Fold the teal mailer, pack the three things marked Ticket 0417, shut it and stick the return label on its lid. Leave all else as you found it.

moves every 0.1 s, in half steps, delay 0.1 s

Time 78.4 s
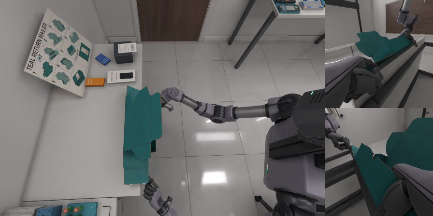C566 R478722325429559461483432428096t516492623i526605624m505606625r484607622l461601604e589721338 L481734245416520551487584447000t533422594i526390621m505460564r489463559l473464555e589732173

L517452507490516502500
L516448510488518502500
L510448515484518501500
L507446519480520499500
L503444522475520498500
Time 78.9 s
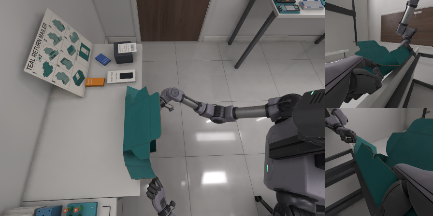C566 R478722325429559462483432428096t516492623i526605624m505606625r484607622l461601604e589722338 L486723248425526561478577440000t533422594i526392622m505460564r489463559l473464555e586726167

L502440524471518497500
L499440529469516495500i500497499
L497446531471514495500
L496450535471512495500i500496499
L494456539471508497500
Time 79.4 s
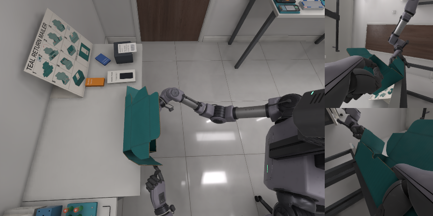C566 R478722325429559462483432428096t516492623i526605624m505606625r484607622l461601604e589722338 L488709256436545562470560426000t533422594i526391622m505460564r489463559l473464555e576726175

L493458544473506496500
L493462544475506496500
Rm500483502 L495476529i501495498
L496490513494500499500
Li501493497
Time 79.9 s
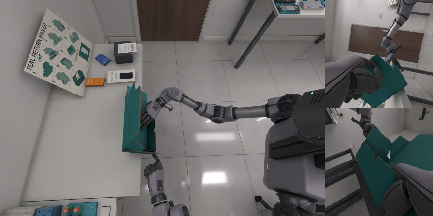C566 R477721325429559462483432428096t516492623i526605624m505605626r484607622l461601604e589722338 L488701264441558555467545417000t533422594i526395623m505460564r489463559l473464555e566728191

Rm500483501 Li501491497
Li501490496
Rm500484501 Lt500501502i500497499m500500501
Lt499515515i500498500m500502512
Lt494544530i500499501m500490541r500499502l500500501
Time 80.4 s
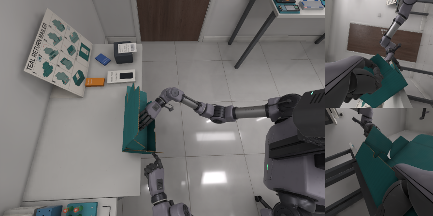C566 R477721325429559462483432429096t516492623i526605624m505606625r484607622l461601604e589721338 L488701264441559555467544417000t533423596i526395623m505460565r489463559l473464555e566728192

Lt488570528i500499501m500459556r500498504l500499502
L496500501t486566514i500500501m500435545r500498506l500499504
Lt488548500i500498500m500445520l500499504
Rm500485502 Lt493525496i500496499m500471502r500499503
Lt497512497m500490499
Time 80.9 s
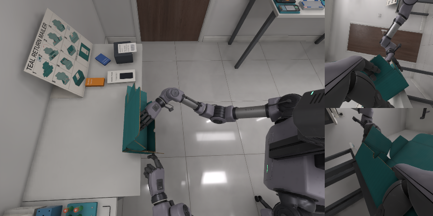C566 R477721325429559462482432428096t516492623i526605624m505606625r484607622l461601604e589722338 L488701264441559555467545417091t517505625i526398626m505399626r489461565l473463559e566728192

Li501494498
hold
Li501494498m500497499
hold
Rm500486502 Li501494498m500497499
Li501494498
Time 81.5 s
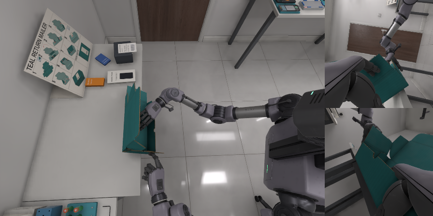C566 R477721325429559462483432429096t516492623i526605624m505606625r484607622l461601604e589722338 L488701264441559555467544417096t515512623i526396625m505394625r489460566l473462560e566728192

hold
Li501494498m500498500
hold
hold
Li501494498
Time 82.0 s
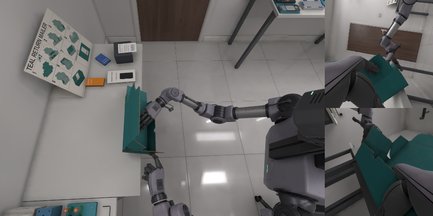C566 R477721325429559462483432429096t516492623i526605624m505606625r484607622l461601604e589722338 L488701264441559555467544417096t515512623i526394624m505393625r489460566l473462560e566728192

Rm500486502
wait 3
Rm500487502 Lm500500501
Lm500501500
hold
Li501495498
Li500496498
hold
Li500498499
Li500501501
Li500502501
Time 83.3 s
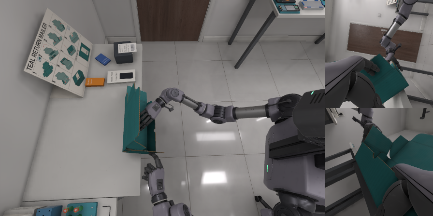C566 R478722325429559462482432428096t516492623i526605624m505606625r484607622l461601604e589722338 L488701264441559555467544417096t515512623i526395624m505394625r489460566l473462560e566728192

Li500502501
Li500501500
Rm500487502
Li500499500m500498500
Li500497500m500497500
hold
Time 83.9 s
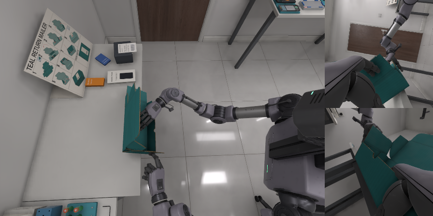C566 R478722325429559462482432429096t516492623i526605624m505606625r484607622l461601604e589722338 L488701264441559555467545417096t515512623i526397625m505395625r489460566l473462560e566728192

Li500497499m500497500
Li500496499
Lm500497499
Rm500488502 Li500496498m500497499
hold
Li500498499m500498500
L497498492502500502500t500497501i500502500m500503500
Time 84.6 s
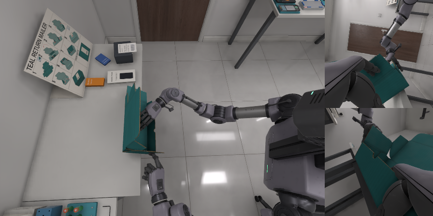C566 R478722325428559462482432429096t516492623i526605624m505606625r484607622l461601604e589722338 L488701264441559555467545417096t515512623i526397625m505395625r489460566l473462560e566728192

L499498480502498502500t500493501i499506500m500507500
L501498469502498500500t500490501i499507499m500509499
L501498467502498500500t500489500i499507499m500510500
L501498465502496500500t499490500i499507499m500510500
L503496465502496500500t499490500i499508500m500510500
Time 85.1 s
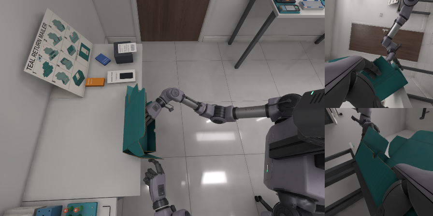C566 R478722325428559462483432429096t516492623i526605624m505606625r484607622l461601604e589722338 L489701258439558555469546417075t515498624i525409625m505409625r489460566l473462560e569725180

L504494465502494500500t500489500i499510500m500510500
L506492463502492500500t500489500i499511500m500510500
L512486460504488499500t500496500i500505500m500505500
L516476461508482499500t500497500i500505500m500504500
L524466472512476498500t500497500
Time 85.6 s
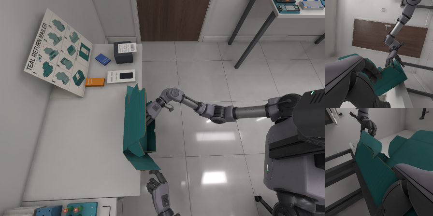C566 R478722325428558462483432429096t516492623i526605624m505606625r484607622l461601604e589722338 L492698248435557550478549416051t515487624i523421625m505421625r489460566l473462560e577714160

L530454485518472499500t500501500i500501500m500501500
L528448500524474496500t500492499i500504499m500505499r500500499l500500499
L517448507527478490500t500499500i500501500m500501500r500500501l500499500
L504454510528482483500t500495500i500502500m500502500r500499500l500500499
L494460513527486479500t500501501i500498501m500498501r500500501l500500501
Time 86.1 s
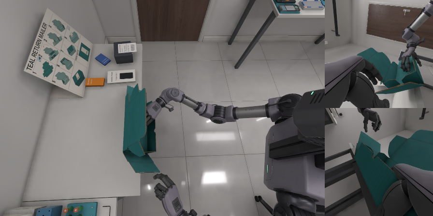C566 R478722325428558462483432429096t516492623i526605624m505607625r484607622l461601604e589722338 L499685247429553547501567425043t515482624i523424625m505425625r489460566l473462559e583714157

L488462514526490475500t500501500i500499500
L484464517526492474500
L482466515526492474500
L482466517526494474500
L482466517526494475500
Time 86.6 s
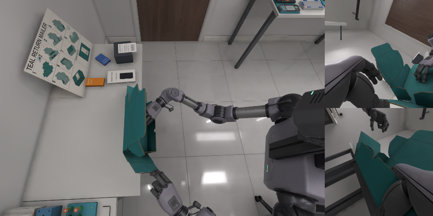C566 R478722325428559462483432429096t516492623i526605624m505607625r484607622l461601604e589722338 L496676252439557555524580444045t515483624i523423625m505423626r489460566l473462560e575725174

L482466515526494475500
L482466513526494474500
L482468513526494474500
Rm500487502 L482468513526494474500
L482468513526494474500
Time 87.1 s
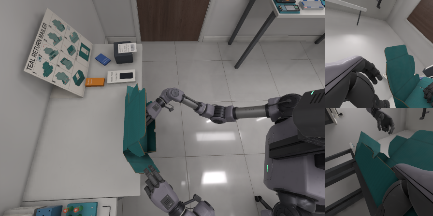C566 R478722325428558462483432429096t516492623i526605624m505607625r484607622l461601604e589722338 L493668257450556566547582467045t515483624i523423625m505423626r489460566l473462560e567729191

L483468511524494476500
L484468513524494474500
L484466515526494474500
L484464515526492474500
L487474508519494481500
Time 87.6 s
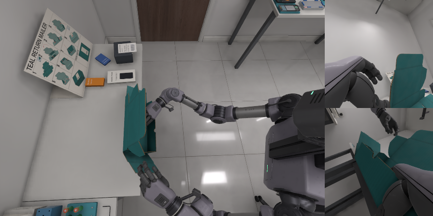C566 R478722325428558462483432429096t516492623i526605624m505607625r484607622l461601604e589722338 L490660261459550577567573489045t515483624i523423625m505423626r489460566l473462560e560727208

L490488504
hold
hold
Rm500486502
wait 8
L496500501500500502500
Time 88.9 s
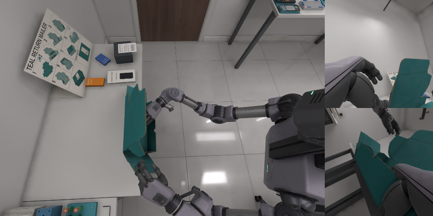C566 R478722325429558462483432429096t516492623i526605624m505607625r484607622l461601604e589722338 L490658262460548578570571492045t515483624i523423625m505423626r489460566l473462560e559727210

L494510513500494510500
L490522526497490521500
L483522535495490519500
L473514533496490511500
L467508534497492505500
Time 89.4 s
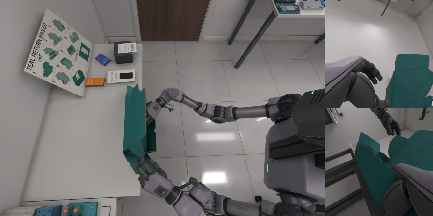C566 R478722325429559462483432429096t516492623i526605624m505607625r484607622l461601604e589722338 L486662269449545574561579495045t515483624i523423625m505423626r489460566l473462560e565731228

L466506530496494503500
L468504527494496503500
L470504525493498505500
L476502516490502512500
Rt501500500 L485500505487510518500
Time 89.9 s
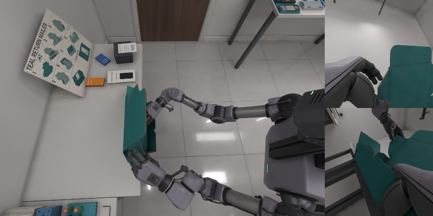C566 R478722325429559462483432429096t516492623i526605624m505607625r484607622l461601604e589722338 L479664276445546570558581491045t515483624i523423625m505423626r489460566l473462560e565729239

L489500496483514523500
L491500495483514523500
Rm500485501 L491500495483514521500
Rt499500500 L491498495483516521500
L489496496483518519500
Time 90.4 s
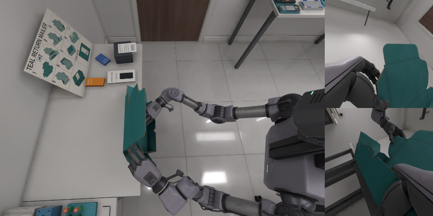C566 R478722325429559462483432429096t516492623i526605624m505607625r484607622l461601604e589722338 L478665276445546570538588472045t515483624i523423625m505423626r489460566l473462560e560728226

L487496496484520515500
Rm500485502 L487494496483522511500
L487492494483524509500
L487492496483526507500
L485494496483526507500
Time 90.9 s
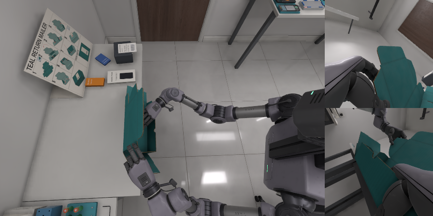C566 R478722325429559462483432428096t516491623i526605624m505607625r484607622l461601604e589722338 L476664275455552572522585452045t516484624i523423625m505423626r489460566l473462560e552720214

L485492496485526505500
L485492496486526504500
Rm500484503 L488492498488520502500
L489494498492514501500i500500501
Rt499501500 L492496499494512501500t498499501
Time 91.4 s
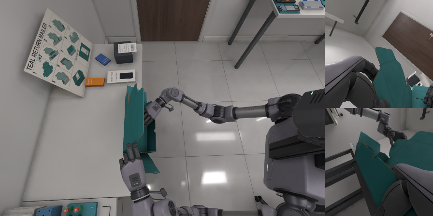C566 R478722325429559462483432428096t516491623i526605624m505606625r484607622l461601604e589722338 L474663275468559574509580440046t516484624i523423625m505423626r489460566l473462560e544711210

L492496499494510501500
L492496499494510499500t498498500
L492496499494510499500
L492496499496510501500i500500499
L492494499496510501500
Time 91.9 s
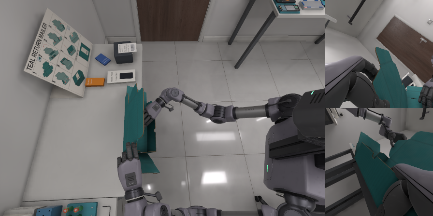C566 R478722325429559462483432429096t515492623i526605624m505606625r484607622l461601604e589722338 L473663275475563574503577436045t515483625i523423626m505423626r489460566l473462560e541705210

Rt501500500m500485502 L492496499494510501500
L494494499494510501500
hold
Lt500498499
L496498499
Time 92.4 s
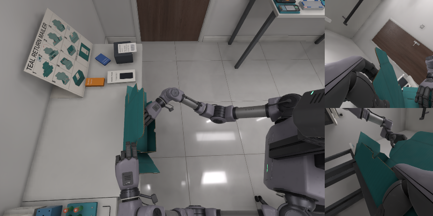C566 R478722325429558461483432429096t516492623i526605624m505606625r484607622l461601604e589722338 L473662275479565573499575433045t515483624i523423625m505423626r489460566l473462560e539702211

hold
hold
hold
hold
Rt499500500 Lt500499500
hold
hold
Rm500485501 Li500500501
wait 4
L494496501496508501500t499499501
Rm500485502 L492494501492514501500
L490494502492518501500i500500499
